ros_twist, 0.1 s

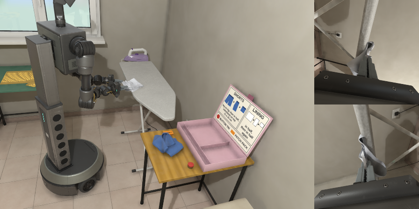R 495 -159 88, 98 -17 -9, -8 4 -100, 3. L 521 -57 96, 84 -54 -9, 8 -4 100, 2. Base. Camera -648 -1543 1049, 64 56 -53, 70 -71 9

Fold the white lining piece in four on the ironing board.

right_twist: {linear: {x: -0.008, y: 0.006, z: -0.011}, angular: {x: 0.00, y: 0.00, z: 0.00}}
right_gripper: {position: 0.018}
left_twist: {linear: {x: 0.006, y: -0.042, z: -0.001}, angular: {x: 0.00, y: 0.00, z: 0.00}}
left_gripper: {position: 0.000}
cmd_vel: {linear: {x: 0.000, y: 0.000}, angular: {z: 0.00}}
